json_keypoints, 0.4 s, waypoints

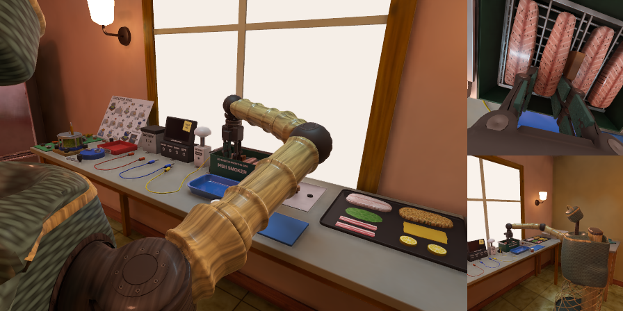R 901 -236 952, 1 0 -100, -46 -89 0, 35. Camera -241 -377 1335, 95 11 -31, 13 -99 3
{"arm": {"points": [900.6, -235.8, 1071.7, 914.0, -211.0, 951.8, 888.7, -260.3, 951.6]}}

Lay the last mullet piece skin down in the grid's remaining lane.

{"arm": {"points": [900.9, -236.3, 1067.2, 913.9, -212.3, 947.3, 889.4, -260.1, 947.1]}}
